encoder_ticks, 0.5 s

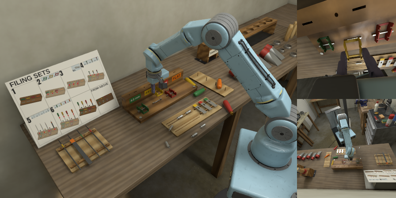R joints 6 40 -8 91 -9 58 -5, 608 -106 106, 0 0 -100, -46 -89 0, 34. Torso joints 478. Camera 260 765 819, 31 -71 -63, -92 -39 -1
2111,2499,1953,3083,1950,2711,1994,34,478

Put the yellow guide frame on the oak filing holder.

2116,2534,1958,3106,1971,2640,2003,0,478
